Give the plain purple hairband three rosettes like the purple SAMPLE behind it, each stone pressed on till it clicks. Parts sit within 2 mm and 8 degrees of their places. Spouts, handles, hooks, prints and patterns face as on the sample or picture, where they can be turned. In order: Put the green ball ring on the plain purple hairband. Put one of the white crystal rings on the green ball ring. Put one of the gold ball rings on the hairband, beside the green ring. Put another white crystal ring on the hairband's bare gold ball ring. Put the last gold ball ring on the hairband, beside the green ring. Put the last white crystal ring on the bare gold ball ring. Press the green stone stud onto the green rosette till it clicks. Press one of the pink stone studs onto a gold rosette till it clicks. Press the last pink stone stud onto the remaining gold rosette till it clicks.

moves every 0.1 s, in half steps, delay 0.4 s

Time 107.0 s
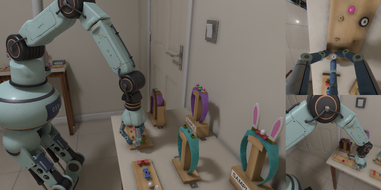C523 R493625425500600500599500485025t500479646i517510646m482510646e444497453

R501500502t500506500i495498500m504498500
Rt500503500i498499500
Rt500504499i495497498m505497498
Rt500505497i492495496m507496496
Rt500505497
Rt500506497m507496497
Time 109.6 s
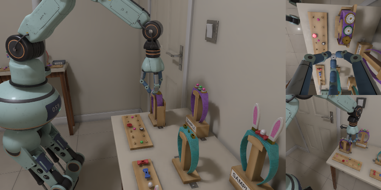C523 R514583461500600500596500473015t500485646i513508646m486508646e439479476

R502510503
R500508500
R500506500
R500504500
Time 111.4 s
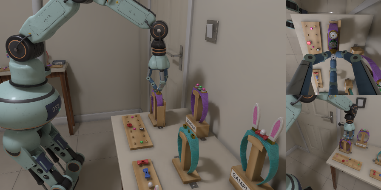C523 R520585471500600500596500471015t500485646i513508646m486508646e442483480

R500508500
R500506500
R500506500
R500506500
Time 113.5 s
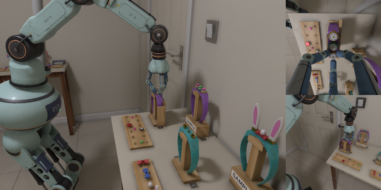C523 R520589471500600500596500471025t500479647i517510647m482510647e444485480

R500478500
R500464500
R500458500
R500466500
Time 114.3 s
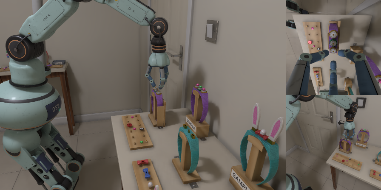C523 R520580471500600500596500471029t500478646i520511647m480512647e441482480

hold
Rt500499501i501500501m499500501
Rt500488504i510506504m490505504
Rt500468506i528516505m473516505
Rt500451501i542525501m458524501
Rt500454496i542524496m458524496
Rt500470494
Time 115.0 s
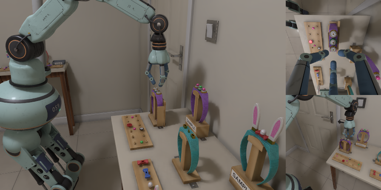C523 R520579471500600500596500471030t500477646i520511647m480512647e441481480

hold
Rt500495499
hold
hold
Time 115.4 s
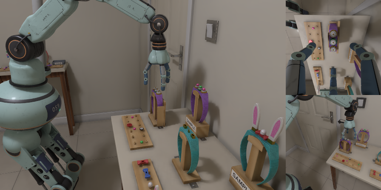C523 R520579471500600500596500471117t500432650i557533651m443533651e441481480

R499500496t500509500i493496500m507496500
R495500489t500513500i490494500m511494500
R491504479i490494500
R487508470t500508499i491495499m509495499
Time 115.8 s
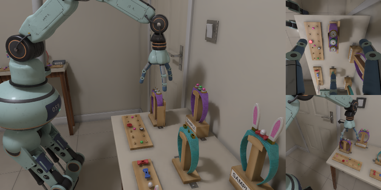C523 R520579471500600500596500471142t500418647i571541647m429541647e441481480

R482512462t500506500i490495500m510494500
R481516457t500505500i490495500m510494500
R480520456t500506500i490494500m511494500
R481522457500498500500t500507500i490494500m510494500
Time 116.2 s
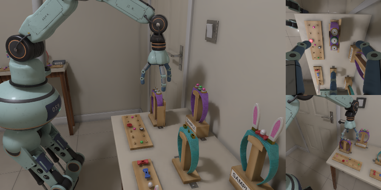C523 R519579469500600500596500472125t500429647i561535647m439535647e440481479

R482524459500496500500t500508500i490494500m510494500
R484528461t500508500i490494498m510494497
R484530461500498500500t500508500i490494495m510494494
R482532462498496501500t500509500i490494491m510494490
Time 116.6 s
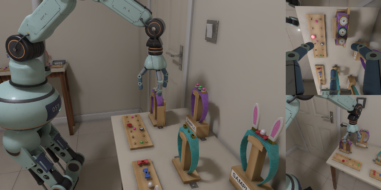C523 R515582460500600500596500472103t500436647i550529647m450529647e439480475

R483532463t500509500i489493488m511494489
R484534465500498500500t500511495i490494491m510494492
R486536464500498500500t500512491i491495494m510495495
R485538467500496500500t500512488i491495498m509495498
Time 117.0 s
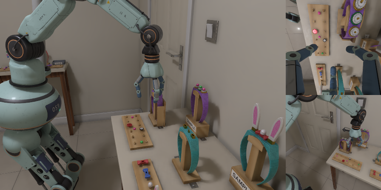C523 R511588452500600500596500474078t500446647i538522645m463521644e439481471

R486538468t500513490i490495499m505497499
R486536468500498500500t500510494i495497500m504497500
R487538470500498500500t500507497i495497500m504497500
R487542470499496498500t500505499m504498500
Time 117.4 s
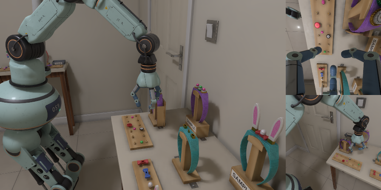C523 R507596444500600500597500476050t500460643i525514633m475514633e440484467

R488544472t500504500i498499500
R488542474498498501500t500504500
R489542476498498501500i498499499m501499499
R489542476500496500500t500504498i496497497m504498497
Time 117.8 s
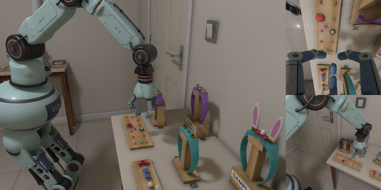C523 R504604437500600501598501478030t500473633i517510633m481510633e441488462

R491540479t500501500i499499500m501499500
R493534483t500503499i498499499m503498499
R496524491t500500501i501501501m499500501
R498514497t500503500i498499499m502499499
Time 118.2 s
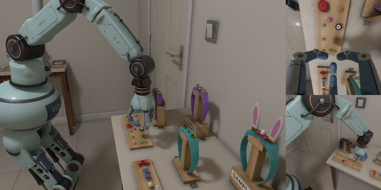C523 R502614431500600500598500480023t500478632i515509633m484509632e443493458

Rt500502501i502502501m498502501
hold
hold
hold
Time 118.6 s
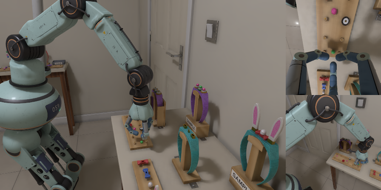C523 R500621427500600500598500481018t500480632i513507632m487507631e445497455

Rm499500501
Ri501500500
hold
hold
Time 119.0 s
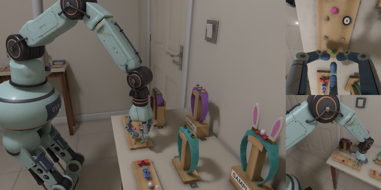C523 R500622427500600500598500481019t500482633i515509632m485509632e445498455

R500504500
R500508500
R499514503
R499520503
R501524502
R501524502
R498520501
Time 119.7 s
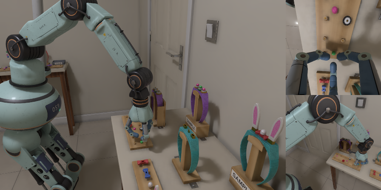C523 R500623427500600500598500481020t500482633i516509632m484509633e445498455

R500510500
R500504500
hold
hold
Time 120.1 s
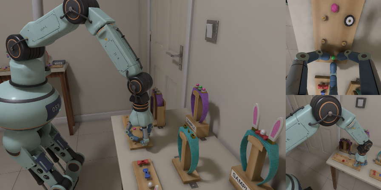C523 R500628428500600500598500481020t500482633i516509632m484509633e447502455

hold
Rt500505500i496498500m505497500
hold
Rt500505500i496498500
Rt500504500i496497500m505497500
Rt500504500i496497500m505497500
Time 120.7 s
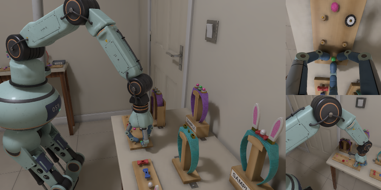C523 R500629428500600500598500481020t500482633i516509632m484509633e447502454

Rt500504500i496497500m505497500
Rt500501499i498499499m502499498
Rt500503497i495498496m505497495
hold
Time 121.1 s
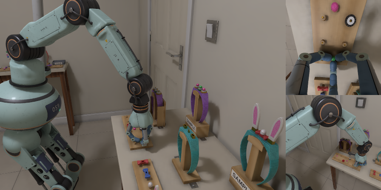C523 R500629428500600500598500481009t500488633i511507632m489506633e447502454

hold
R500496500t500504497i494497496m506496495
R500488500i494497495m507496495
R502470506t500505496i493496494m507495494
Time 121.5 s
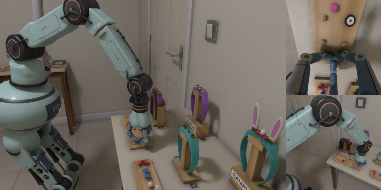C523 R500628428500600500598500481007t500489633i510506633m491506633e447502454

R504450514
R509434528500496500500t500506496i491496494m508494493
R516424542500488500500
R519420554500482500500
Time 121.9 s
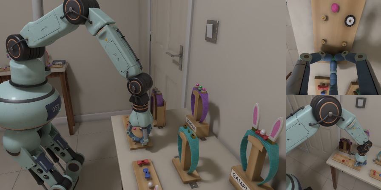C523 R500627428500600500598500481007t500489633i511506633m491506633e447502455

R523426559500482500500
R524428566500480500500
R526432572501480502500
R526438576501480502500
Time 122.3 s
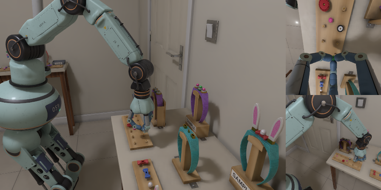C523 R502614434500600500599500486007t500489633i511505632m491506632e444492460

R527444578500480500500
R529450579500480500500
R530454581501480502500
R530462581501480502500
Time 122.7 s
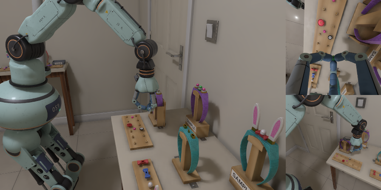C523 R507598448500600500600500500007t500489633i511505632m491505632e441484468

R526474572502484499500
R519486554502490499500
R512494536
R507504517
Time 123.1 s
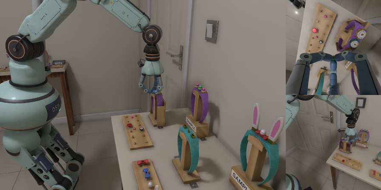C523 R513587465500600499599500515007t500489633i511505632m491505632e440480477

R504508507
R501510502
R500508500
R499506498
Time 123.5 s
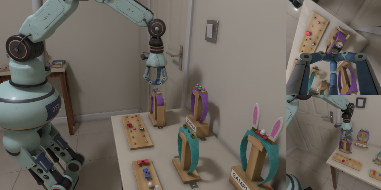C523 R518583477500600500597500523007t500489633i511505632m491505632e441481483

hold
hold
R500500500
Rt500506495i490497493m507494494
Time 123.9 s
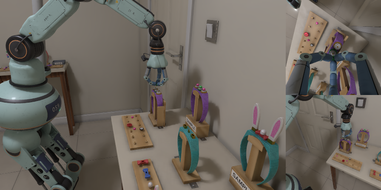C523 R518585478500600500597500523007t500489633i511505632m491505632e441482483

hold
hold
R500502500
R502506499
R501508497
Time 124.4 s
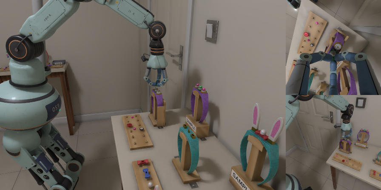C523 R518585478500600500597500523007t500489632i511505632m491505632e441482483

R501510497
R500510500
R500510500
R500508500
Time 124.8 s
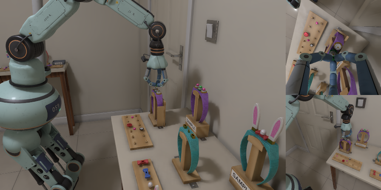C523 R518586478500600500597500523007t500489632i510506632m490505633e442482483

R500508500
R500508500
R500508500
R500506500
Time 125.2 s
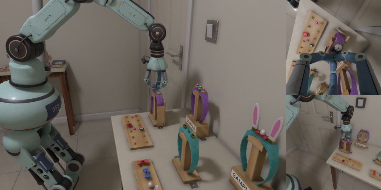C523 R518588478500600500597500523007t500489632i510506632m490505633e442483483

R500506500
R500508500
R500500500
hold
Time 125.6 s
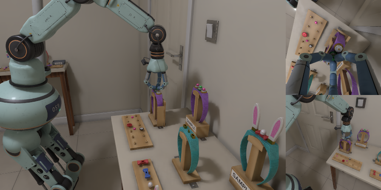C523 R518590478500600500597500523007t500489632i510506632m490505633e443484483

hold
hold
hold
hold
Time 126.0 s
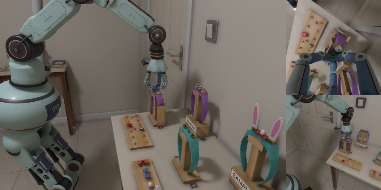C523 R518590478500600500597500523007t500488632i510506632m490505632e443484483

R500502500t500509494i488494491m512491491
R500506500t500515489i481490483m519488482
R500510500t500518486i477488478m523486477
R500514500
R500518500
R500522500
R500524500i477487478m523486477
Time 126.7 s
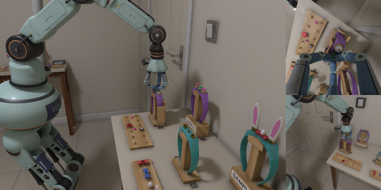C523 R518590478500600500597500523007t500489632i510506632m490505632e443484483

R500528500
R503502501500500500500
hold
hold
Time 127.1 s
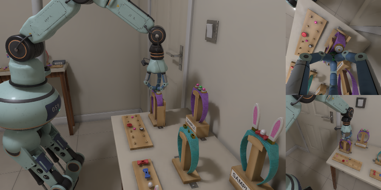C523 R518590478500600500597500523007t500489631i511506632m491506632e443484483

hold
R500504500
hold
Ri477488478m522486477
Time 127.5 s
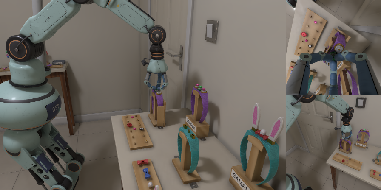C523 R518590478501600500597500523007t500489632i511505632m491506632e443484483

R498504501t500509494i488493491m512493490
R498502501499500503500t500499500i499500500m501500500
R498500501t500497500i502501500m498501500
R498500501500500500500t500495500i504502500m496502500
R498494501t500494500i506504500m493504500
R497482499i504503500m493503500
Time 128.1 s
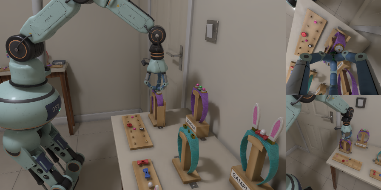C523 R518590478500600500597500523007t500489632i511506632m491506632e443484483

R484476501t500498500m496502500
R463474503500496500500t500499501
R443498504500490500500i500500501
R431538505500484500500
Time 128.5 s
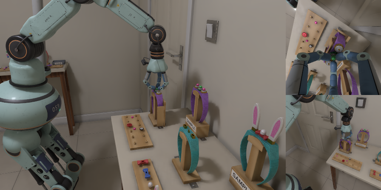C523 R518589478500600500597500523017t500484632i515508632m487508632e443484483

R430568506500478500500
R436580504498476501500m500499500
R441586505498476501500
R446590505500476500500
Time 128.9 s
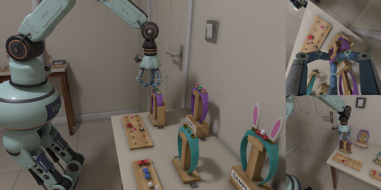C523 R509587478500600500596500528021t500482633i516509632m484510632e437477483

R456584503500480500500
R467576500500482500500
R477560501501488502500
R488538501
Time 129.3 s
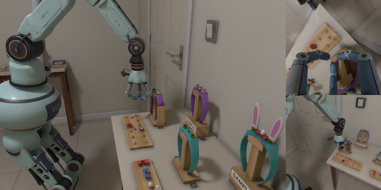C523 R495605480500600500589500545020t500482633i516509633m484509632e437476483

R496520501
hold
hold
hold
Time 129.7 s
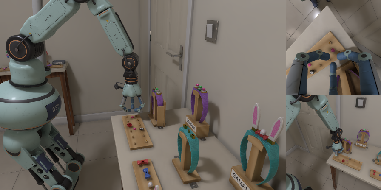C523 R488620480500600500584500555020t500482633i516509633m484509632e442483483

hold
R500502500
R500508500
R500516500
R500522500
R498524501
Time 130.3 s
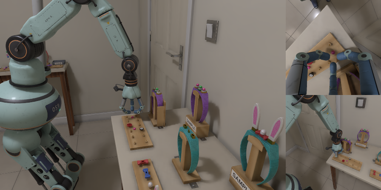C523 R488622480500600500584500555020t500482633i516509633m484509632e443484483

R498524501
R500518500
R500512500
hold
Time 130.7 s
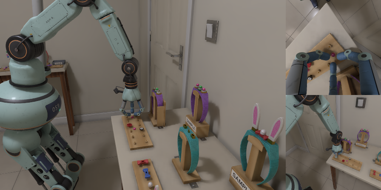C523 R488625480500600500584500555020t500482633i516509633m484509632e445486482

hold
hold
Rt500505500i495497500m504498501
R499500498
